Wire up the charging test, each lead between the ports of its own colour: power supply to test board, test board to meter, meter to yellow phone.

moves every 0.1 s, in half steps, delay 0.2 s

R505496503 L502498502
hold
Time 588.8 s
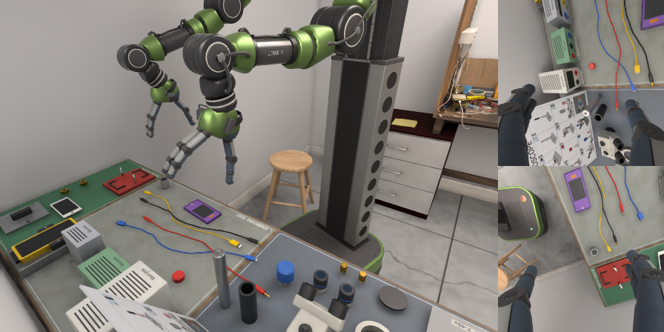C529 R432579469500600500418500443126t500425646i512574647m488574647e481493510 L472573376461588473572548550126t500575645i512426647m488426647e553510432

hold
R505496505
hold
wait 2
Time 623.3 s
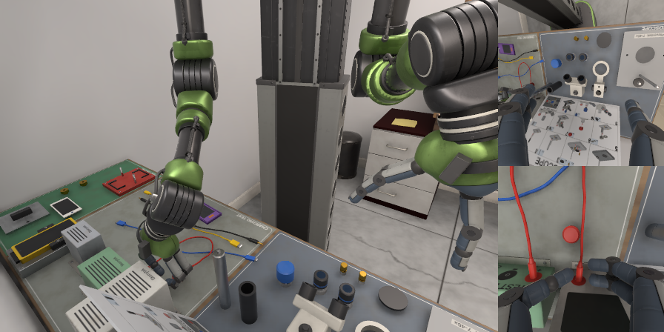C529 R448627358497600497589501454019t500481630i512518631m488518631e466534429 L553567326475595517569530434126t500575645i512426647m488426647e570532410

R553478548502452498500
R552488546502452500500
R554494546500452500500
R554498546500452500500
R555500548502452498500
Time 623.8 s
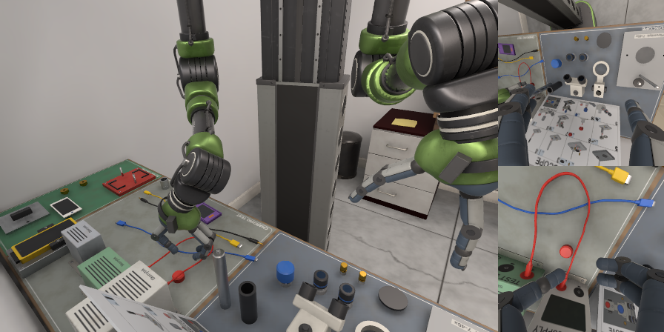C529 R459620367499600498599501486039t500471630i512528631m488528631e465534446 L553567326475595517569530434126t500575645i512426647m488426647e570532410

R555500548502452498500
R555500548502452498500
R554500546500452498500
R553500548502452500500
R552500546502452500500
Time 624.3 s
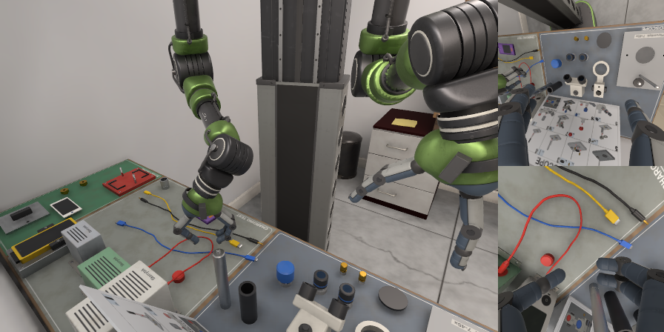C529 R472620378500600498597501524040t500471630i512528631m488528631e456532457 L553567326475595517569530434126t500575645i512426647m488426647e570532410

R552500546502452500500
R554502546502452498500
R554504546502452498500
R555510548502452498500
R554514546502454500500
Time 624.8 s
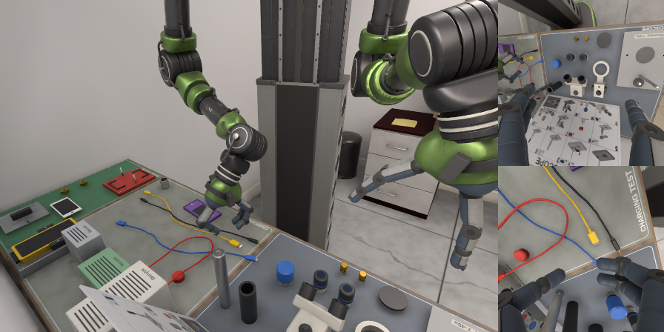C529 R483620387500600499583501556040t500471630i512528631m488528631e446530459 L553567326475595517569530434126t500575645i512426647m488426647e570532410

R552520546502454500500
R548524543502458500500
R538524534502466500500
R530518523500474498500
R517510515
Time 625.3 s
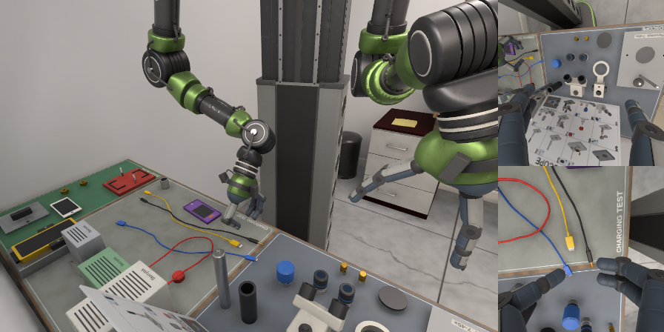C529 R492623396500600500562500578040t500471630i512528631m488528631e440529454 L553567326475595517569530434126t500575645i512426647m488426647e570532410

hold
R503502504
hold
hold
hold
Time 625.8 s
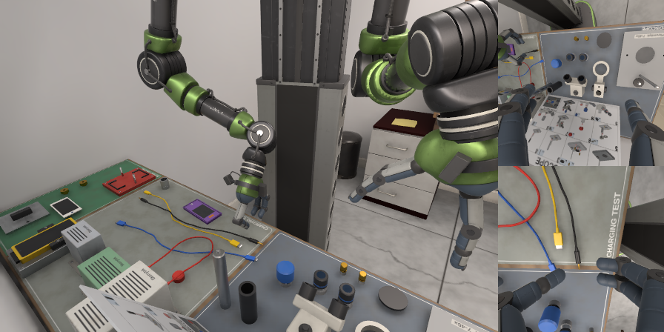C529 R496626399500600500553500585040t500471630i512528631m488528631e439529451 L553567326475595517569530434126t500575645i512426647m488426647e570532410

hold
hold
R500500500
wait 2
R500506498t500509500i500492500m500491500
R498514498t500502500i500499500m500499500
R497526496500498502500t500505498i500497499m500497499
R495538495t500505500i500495500m500495500
R495548493t500505500i500495500m500495500
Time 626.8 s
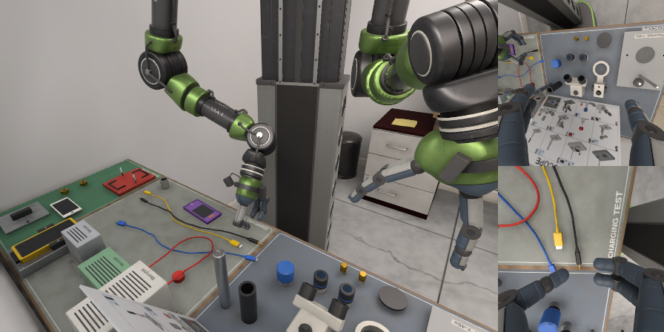C529 R496627399500600500553500585032t500475630i512525631m488524631e439529451 L553567326475595517569530434126t500575645i512426647m488426647e570532410

R493554493500498500500t500504500i500496500m500495500
R493554497t500501500i500499500m500499500
R498548498500498500500t500504498i500497499m500497499
R498538500t500501500i500497500m500498500
R500528500t500502499i500498499m500498499
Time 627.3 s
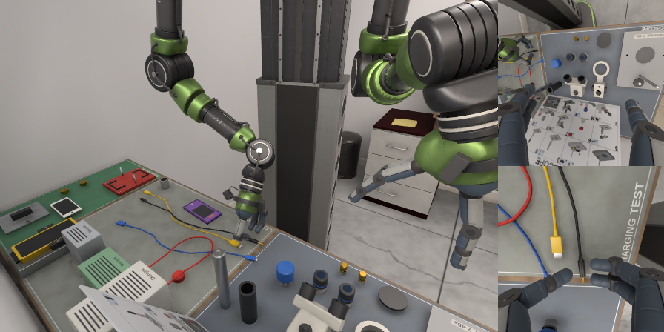C529 R495637398500600500552500586022t500481629i512520630m488519630e444531450 L553567326475595517569530434126t500575645i512426647m488426647e570532410

R500520500t500500501i500499500m500499500
R500514500t500502500i500499500m500498500
Rt500505498i500497499m500496499
R500508502t500499502i500500501m500500501
Rt500502502i500496501m500496501
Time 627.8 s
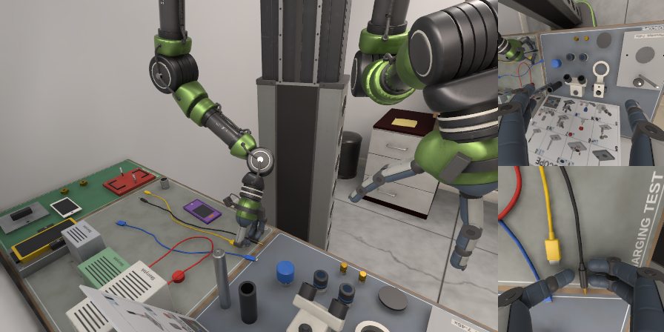C529 R495642397500600500551500586014t500485627i512517630m488516630e448532448 L553567326475595517569530434126t500575645i512426647m488426647e570532410

hold
Rt500502502i500496501m500496501
Rt500503502i500496501m500496501
Ri500496501m500495501
Rt500498501i500495500m500501500
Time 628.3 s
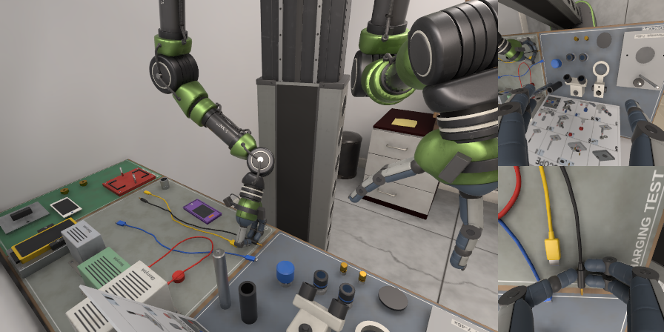C529 R495642397500600500551500586008t500487628i512513630m488512630e447532448 L553567326475595517569530434126t500575645i512426647m488426647e570532410

Rt500497501i500495500m500501500
Ri500495500
Ri500498501
Rt500501500i500499499m500498499
Rt500504498i500497498m500496498
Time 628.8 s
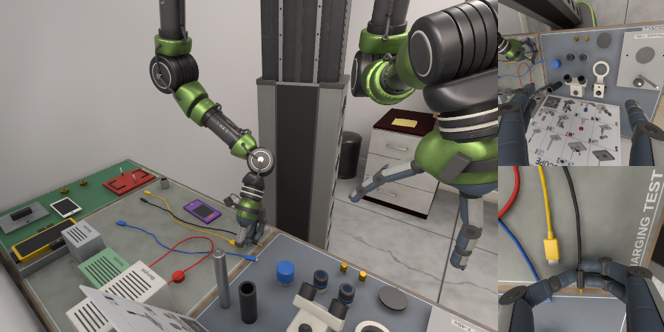C529 R495642397500600500551500586005t500487628i512508630m488511630e448532448 L553567326475595517569530434126t500575645i512426647m488426647e570532410

Rt500507497i500495497m500494497
Rm500495498
Rt500505498
hold
hold
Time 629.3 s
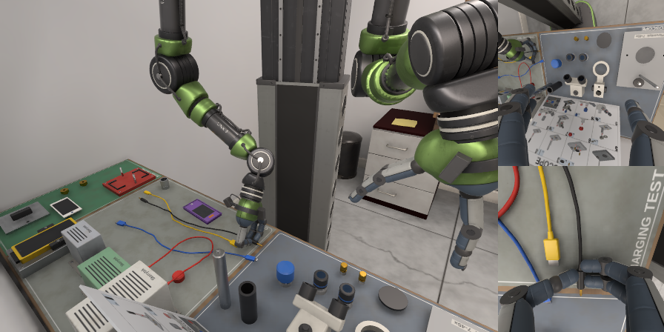C529 R495642397500600500551500586003t500489627i512508629m488510629e448532448 L553567326475595517569530434126t500575645i512426647m488426647e570532410

R498502502
R498498502
R498496502
R498492502
R498484502t500504498i500496498
R496472503t500503500i500497499m500497499
R488450504
R480428501500504500500t500503499
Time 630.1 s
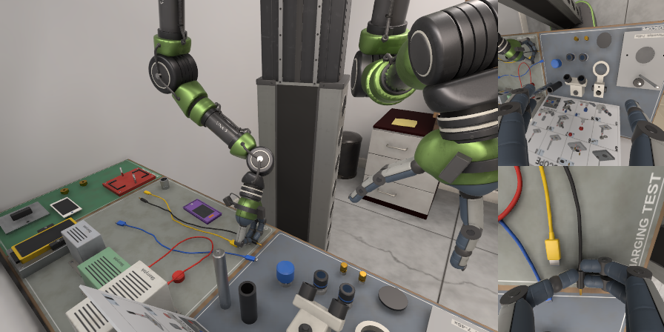C529 R495641397500600500551500586003t500489627i512508630m488510630e447532448 L553567326475595517569530434126t500575645i512426647m488426647e570532410

R470404489500510500500t500504498i500496498m500496498
R461388470498516500500i500495498m500495498
R456378455498522502500t500505497i500495497
R452376445498526502500t500506497i500494497m500494497
R449380438498534502500
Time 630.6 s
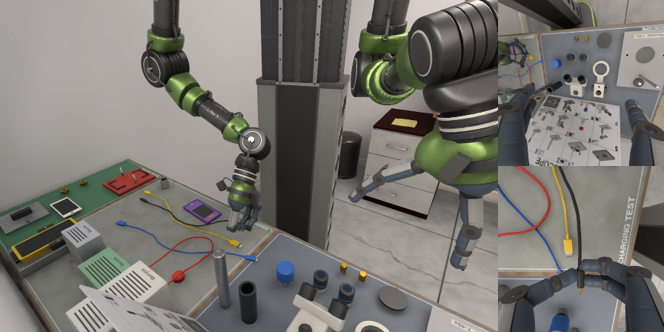C529 R490626396500600500555500583003t500488628i512508630m488510630e440529456 L553567326475595517569530434126t500575645i512426647m488426647e570532410

R446392432498540502500t500504499i500496498m500496498
R448416434499544504500t500501500i500498499m500498499
R451442437499548504500
R456468442497548505500t500502499m500497499
R459486448497550505500
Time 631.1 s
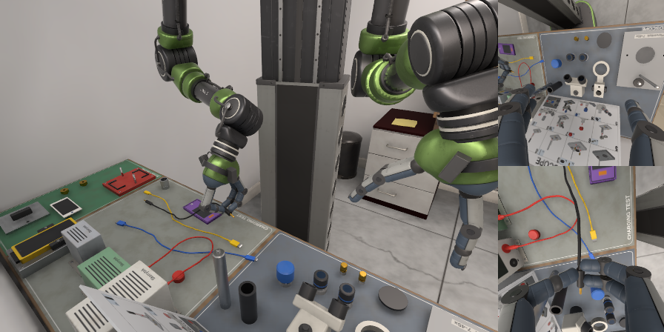C529 R479601381499600499576501565003t500488629i512508631m488510630e449529464 L553567326475595517569530434126t500575645i512426647m488426647e570532410

R461496450499550506500t500504498i500497498
R463500451499550504500i500496498m500496498
R463500451499548504500t500505498
R463500451499548504500
R463498451501548504500t500502499i500497498m500497499
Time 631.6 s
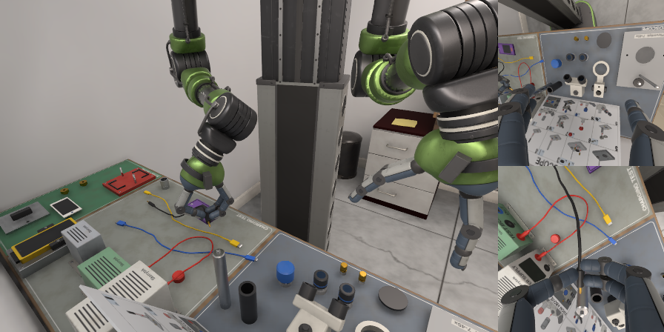C529 R470599370496600499594504534003t500488628i512508631m488509631e459532455 L553567326475595517569530434126t500575645i512426647m488426647e570532410

R463498451501550504500t500502499
R463498451501550504500
R463500451501550506500
R464506453501550506500
R466518457501550504500t500504498i500496498m500496498
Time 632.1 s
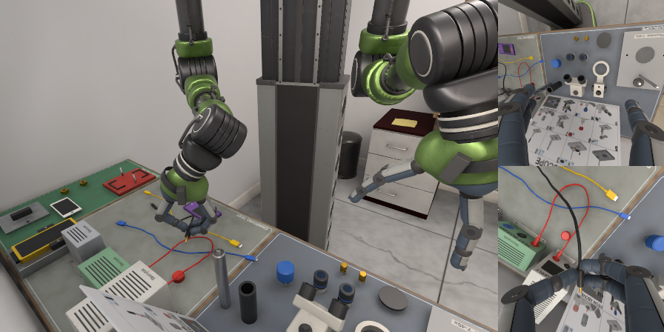C529 R463599360494600501600506499003t500488629i512508631m488510631e465534441 L553567326475595517569530434126t500575645i512426647m488426647e570532410

R472542466501548504500t500505498
R480568475501548504500i500495497m500495497
R492600487501546504500t500503499i500497498m500497498
R500622498501542504500
R505626505500532502500
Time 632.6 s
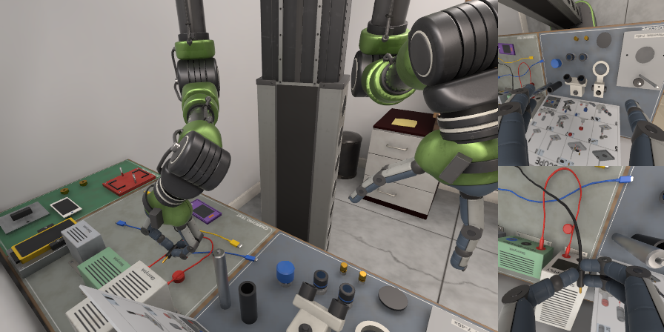C529 R457607352492600505593509464003t500489629i512508631m488509631e468534425 L553567326475595517569530434126t500575645i512426647m488426647e570532410

R505616507500524502500
R503592508500514500500
R503568506
R501540506
hold
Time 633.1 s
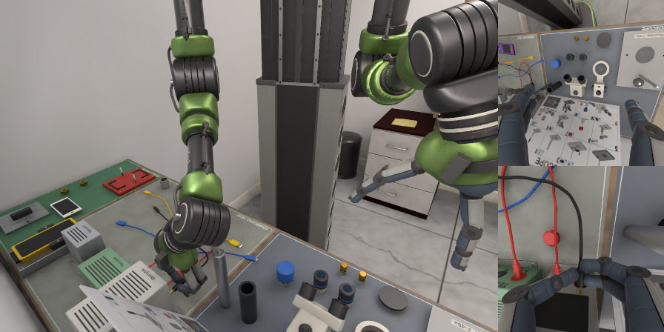C529 R457629352491599507584511447003t500488629i512508631m488509631e469532412 L553567326475595517569530434126t500575645i512426647m488426647e570532410

hold
hold
hold
R500498502496500503500
R500498502493498505500
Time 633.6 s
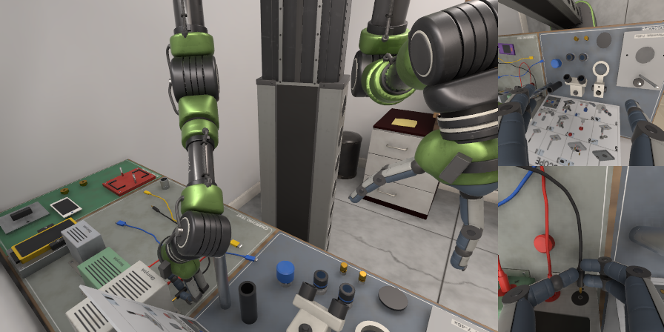C529 R457634352492599507584511446003t500488629i512508631m488509631e469530409 L553567326475595517569530434126t500575645i512426647m488426647e570532410

R498498502491498508500
R498498502491498508500
R496498499493498505500
R495500495
R493500493
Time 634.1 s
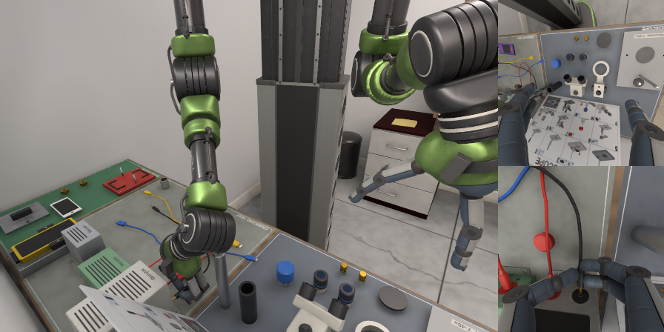C529 R457634352488599502584512447003t500488629i512508631m488509631e469531411 L553567326475595517569530434126t500575645i512426647m488426647e570532410

R492500491
R492498491
R492498487
R492496487
R489496486
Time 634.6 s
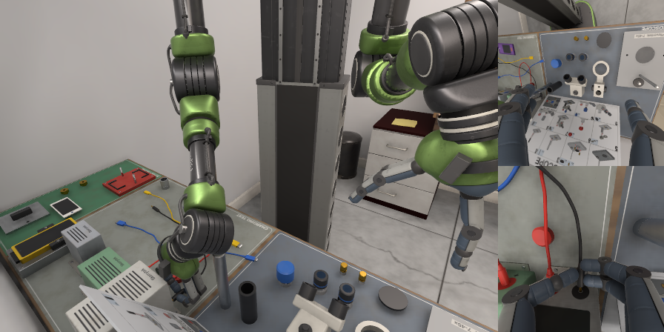C529 R456634350487599501584512447003t500488629i512508631m488509631e469531410 L553567326475595517569530434126t500575645i512426647m488426647e570532410

Rt500504498i500496498m500496498
R495498493i500495497
Rt500505497
Ri500494497m500495498
R497498494t500506497
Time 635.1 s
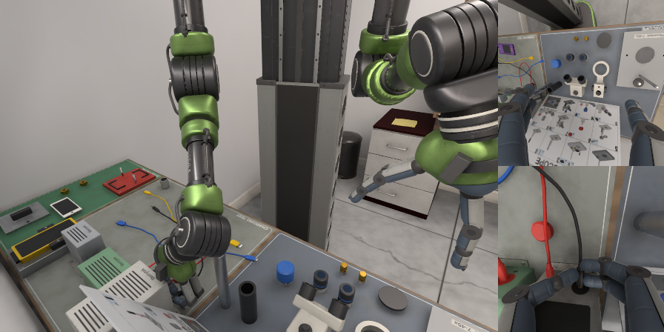C529 R455634349487599502584512447003t500489629i512508631m488509630e469530408 L553567326475595517569530434126t500575645i512426647m488426647e570532410

Rm500494497
R495498493t500507496i500493496
R494496489
R491496483t500507495m500493496
R488496480t500508495i500492495
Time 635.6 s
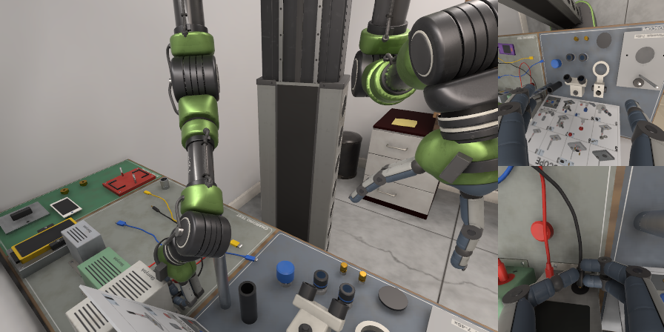C529 R455634349487599502584512447002t500489628i512508631m488509631e469530408 L553567326475595517569530434126t500575645i512426647m488426647e570532410

R486496476
R486496476
R488494478t500509495i500491494m500492495
hold
hold
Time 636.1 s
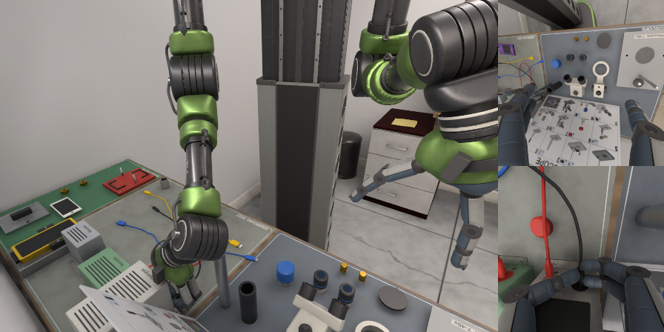C529 R454634348487599502584512447001t500490627i512508631m488509630e469530406 L553567326475595517569530434126t500575645i512426647m488426647e570532410

R490494477t500509494i500489493m500490494
hold
Rt500510494i500488493
Rt500510494
R493496485t500506496i500493495m500494496
R497498492t500498501i500502498m500502499
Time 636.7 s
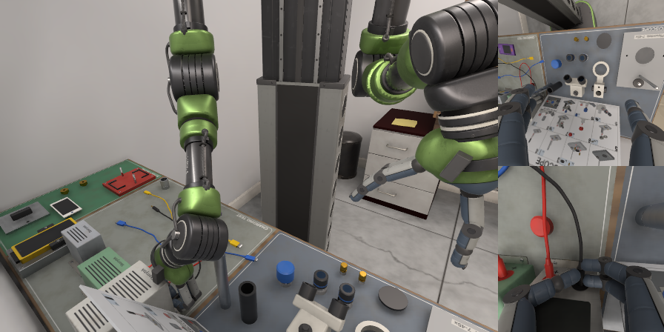C529 R454634348487599502584512447001t500491627i512508631m488509630e469529405 L553567326475595517569530434126t500575645i512426647m488426647e570532410

R500498500500500500500t500492502i500508499m500507500
R503500506t500491502i500508499m500508500
R504502512t500492503i500507500m500508501
Rt500497501i500503500
R504500510m500501500
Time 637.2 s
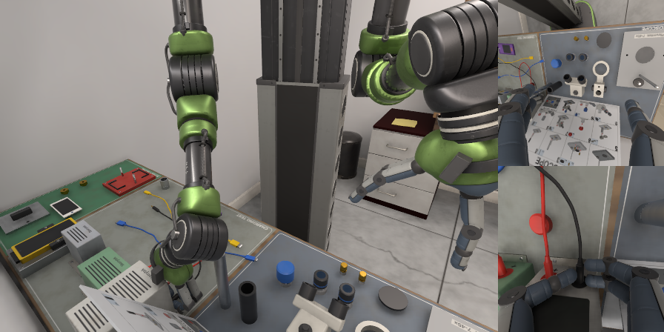C529 R453634347487599502584512447015t500483629i512515630m488515630e469530406 L553567326475595517569530434126t500575645i512426647m488426647e570532410

hold
Rm500499500
hold
hold
R501480504
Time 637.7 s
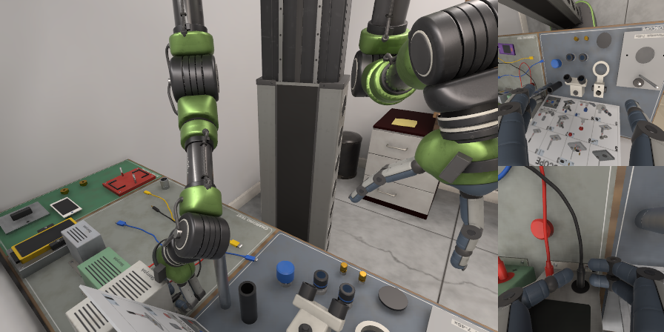C529 R454634348487599502584512447019t500481629i512517630m488517630e469530407 L553567326475595517569530434126t500575645i512426647m488426647e570532410

R500462514500504500500
R494446536500516498500
R482442560500528498500t500499500i500501500m500502500
R470448576499540496500
R466458587499546496500
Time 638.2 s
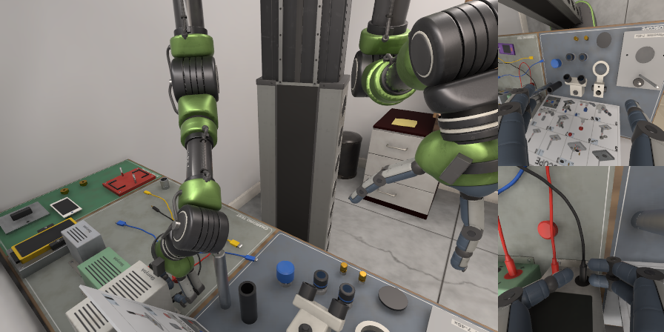C529 R454630350487599502583512445019t500481629i512517630m488517631e468532413 L553567326475595517569530434126t500575645i512426647m488426647e570532410

R462470587497548496500
R462478589497548496500
R462486587497550496500
R462492589497550496500
R462496587496550499500
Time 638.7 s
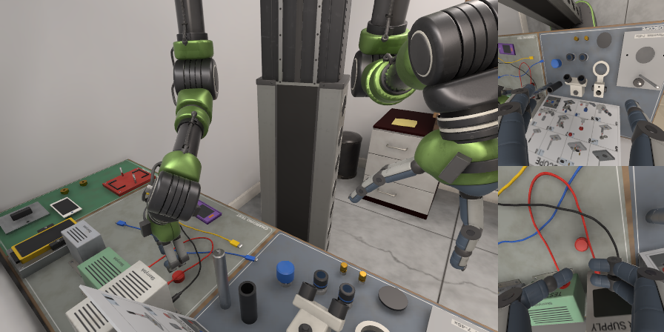C529 R446621368492600504559508420021t500481629i512518630m488519631e466535433 L553567326475595517569530434126t500575645i512426647m488426647e570532410

R460498590496548499500
R462498589496548499500
R462498589498548498500
R465498591498550498500
R465498593500550498500
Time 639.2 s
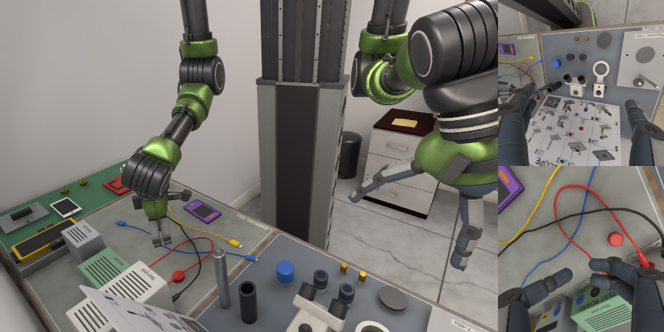C529 R438620385495600504531505405021t500481629i512518630m488519631e468534443 L553567326475595517569530434126t500575645i512426647m488426647e570532410

R465498595500550498500
R467498593500548498500
R467500593500548500500
R467502593500548500500
R465504591498548500500
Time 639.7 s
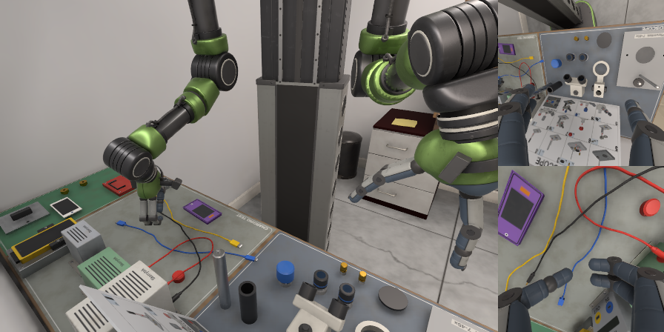C529 R430620406499600503492503400021t500481629i512518630m488519631e478533450 L553567326475595517569530434126t500575645i512426647m488426647e570532410

R465506591498548500500
R465508591498548500500
R464512589498548500500
R464518587498548502500
R465522583498544502500
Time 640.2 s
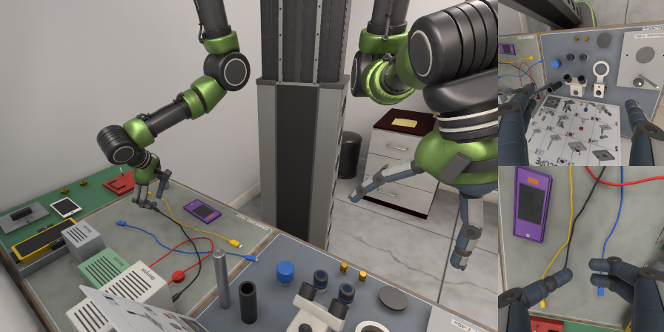C529 R422621424501600501458502409021t500481629i512518630m488519631e484532445 L553567326475595517569530434126t500575645i512426647m488426647e570532410

R473522567498536502500
R480516550500526502500
R490510528500516500500
hold
hold
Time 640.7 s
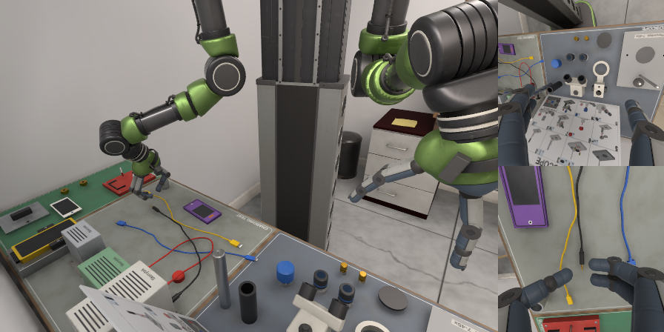C529 R416625439500600499435500424021t500481629i512518630m488519631e482533438 L553567326475595517569530434126t500575645i512426647m488426647e570532410

hold
hold
R500514498t500501500i500499500m500499500
R501530496t500504498i500497499m500497499
R503554491502502502500t500502500i500499500m500499500
R504570489t500504498i500497499m500497499
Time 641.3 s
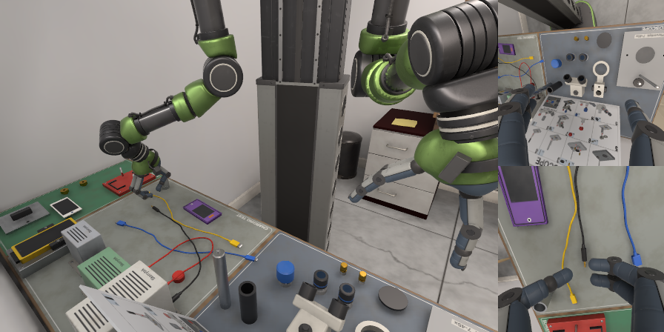C529 R416626439500600500434500425021t500481629i512518630m488519631e481533438 L553567326475595517569530434126t500575645i512426647m488426647e570532410

R502572489t500499501i500500501m500500501
R501564494
R500548498
R502532500
R500516502
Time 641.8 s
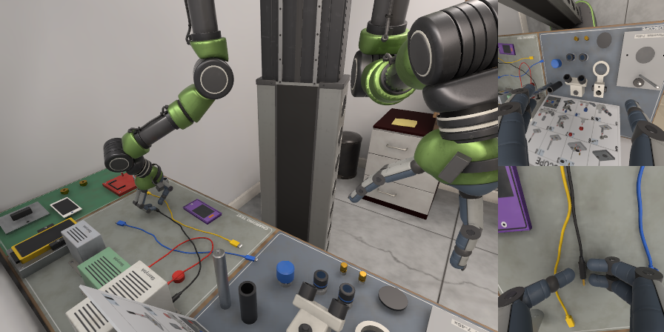C529 R416640437500600501433500426017t500483629i512516631m488517631e473534437 L553567326475595517569530434126t500575645i512426647m488426647e570532410

Rt500504501i500495500m500495500
hold
R500508500i500495500m500495500
Rt500503501i500495500m500495500
Rt500503501i500495500m500495500
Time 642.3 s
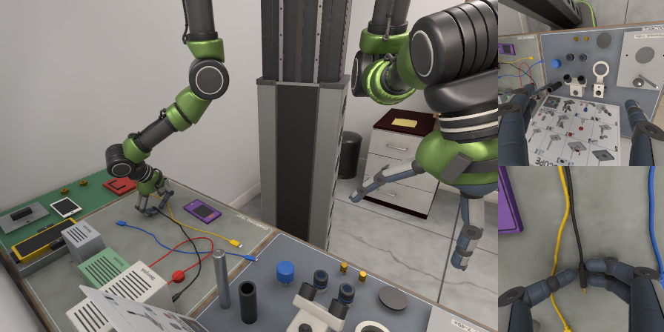C529 R416642438500600501433500426011t500485628i512513631m488514631e472534437 L553567326475595517569530434126t500575645i512426647m488426647e570532410

Rt500498501i500495500m500499500
Ri500495500m500501500
Ri500495500
Rt500499501i500499500m500499500
Rt500503500i500498499m500496499
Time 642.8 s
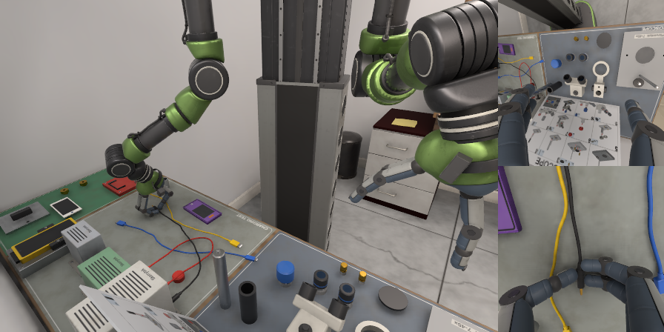C529 R416642437499600501433500426006t500486628i512507630m488511630e471534437 L553567326475595517569530434126t500575645i512426647m488426647e570532410

Rt500506498i500496498m500494498
Rt500507497i500495497m500494497
hold
hold
R502502502
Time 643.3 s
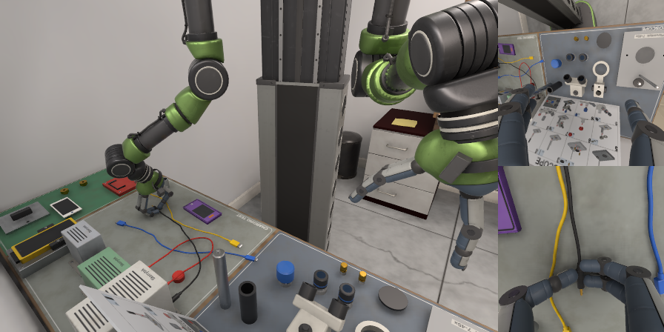C529 R416642437499600501433500426003t500488627i512507629m488510630e471534437 L553567326475595517569530434126t500575645i512426647m488426647e570532410

R502500502
R502496502
R502492502
R502486502
R504474499
R511454492
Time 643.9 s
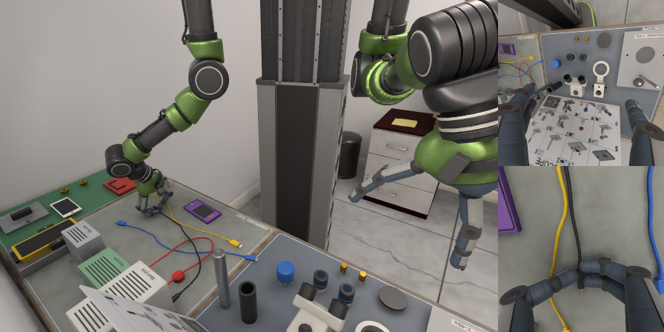C529 R416642437500600501433500426003t500488627i512507630m488510630e472534437 L553567326475595517569530434126t500575645i512426647m488426647e570532410

R515434483500496500500t500504498i500496498m500495498
R519428470498482500500t500503499i500497498m500496498
R516434461498468500500t500504499i500496498
R514450453498458502500t500505498m500495498
R512464451496454503500t500506497i500495497m500494497
